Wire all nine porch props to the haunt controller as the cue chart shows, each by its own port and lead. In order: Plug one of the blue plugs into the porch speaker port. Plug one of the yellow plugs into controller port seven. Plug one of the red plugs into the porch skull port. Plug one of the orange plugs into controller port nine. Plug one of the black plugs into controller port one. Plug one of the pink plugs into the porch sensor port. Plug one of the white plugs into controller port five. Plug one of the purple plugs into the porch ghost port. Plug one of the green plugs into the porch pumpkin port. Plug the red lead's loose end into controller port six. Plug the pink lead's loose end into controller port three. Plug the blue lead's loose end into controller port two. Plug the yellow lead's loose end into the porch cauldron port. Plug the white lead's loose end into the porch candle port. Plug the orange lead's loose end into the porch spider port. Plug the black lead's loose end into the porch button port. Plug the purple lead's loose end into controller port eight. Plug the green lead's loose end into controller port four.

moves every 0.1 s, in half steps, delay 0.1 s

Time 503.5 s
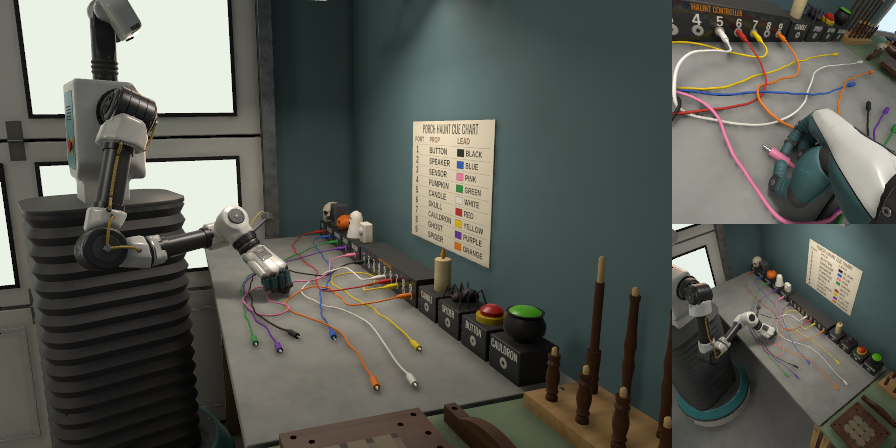C511 R460610562517597518575499434003t520531606i519552608m507545563r490543556l478542551e364571529

Rt499505498i502491495
Rt499506497i501490493
Ri501488492
Rt500502499i501494496
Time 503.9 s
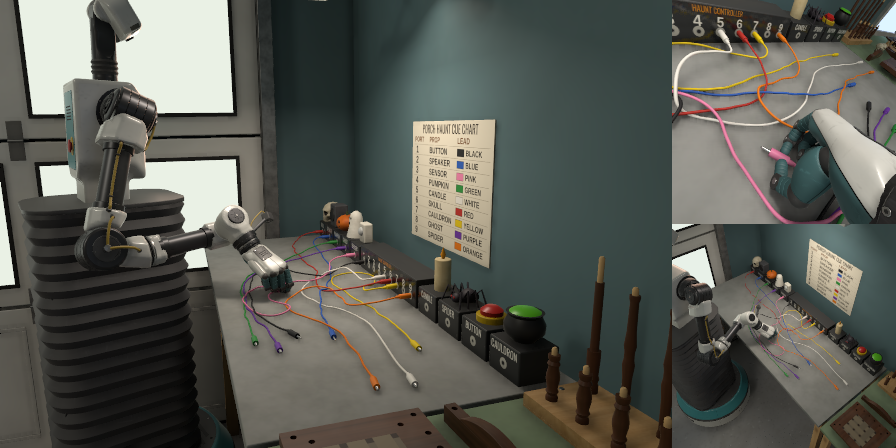C511 R460610562517597518575499434001t519533606i520553609m507545563r490543556l478542551e364571529

Rt500499500i500499500
Rt500497500i501501500
Rt500495500i500503500
Rt499492500i500512499m500499503r500499502l500499501
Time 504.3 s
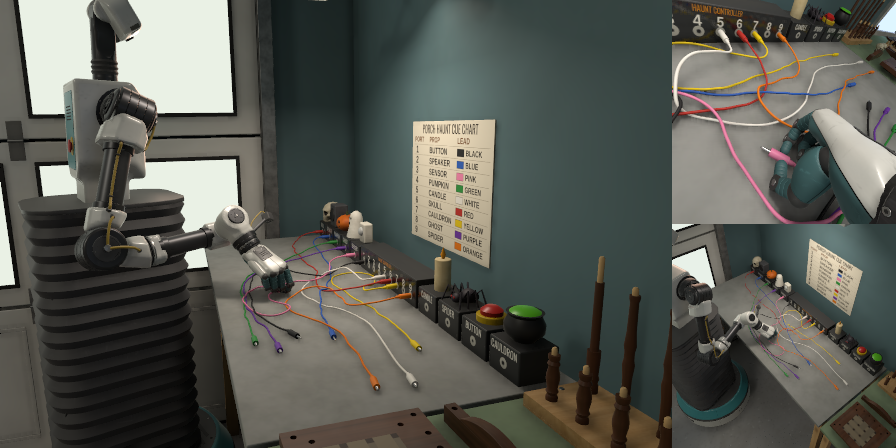C511 R460610562517597518575499434004t519530606i520554609m507545563r490543556l478542551e364571529

Rt499493500i499513499m500499506r500496504l501497503
Rt498494500i498511499m500500506r500499505l500499504
Rt499502501i498503500m499499509r500499508l501499507
Rt499503501i498498500
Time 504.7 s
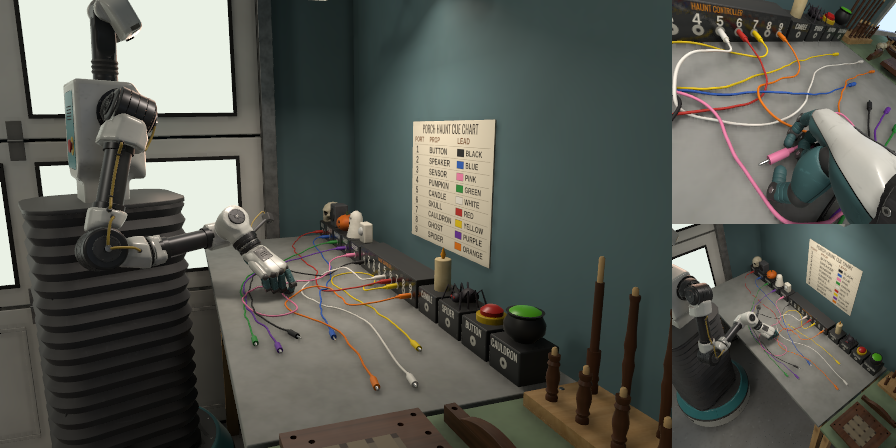C511 R460611562516597518575500434017t518524605i518567607m507544569r490541560l478540555e364571529

Rt500504501r500499504
Rt500503500i500499500
Rt500505499i501496499m500501499r500500499
Rt500509497i501491496m500500497r500500497l500500497
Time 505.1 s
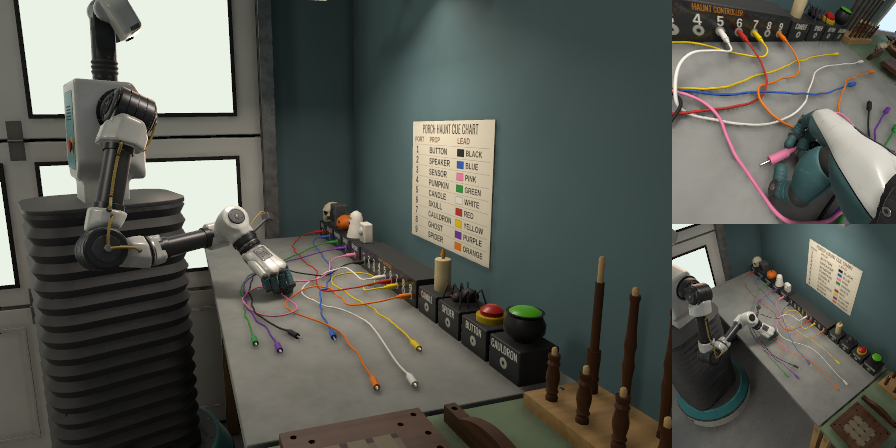C511 R460610562516597518575500434012t518527606i518566608m506543574r490540566l479539559e364571529

Rt501511496i502489495m500500497
Rt501509497i502491496m500500497r500500497
Rt500502500i500498501m500500497r500500497l501501498
Rt499497502i499502503m500500497l501501498
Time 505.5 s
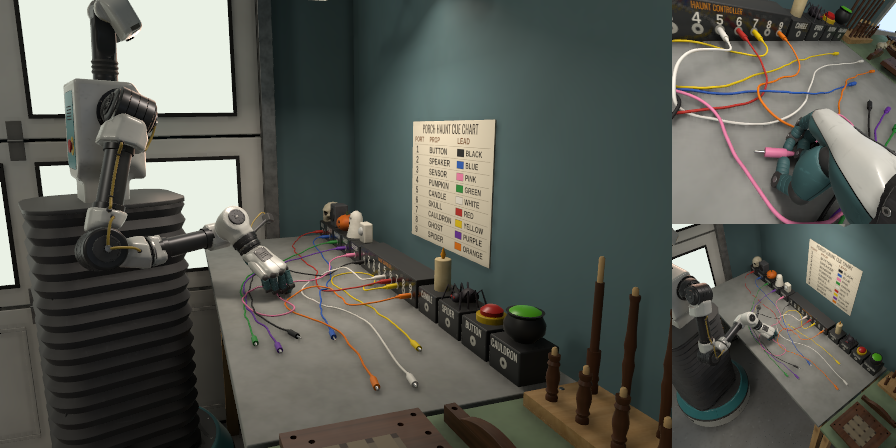C511 R460611562516597518575500434000t518536604i519557604m506543570r490540562l479539556e364571529

R500500504t499496502i499503502m500500497r500500497l500501498
Rt500500501i500499501r500501498
Rt500499501i499503500m500501499r500502499
Rm500501500r500501501
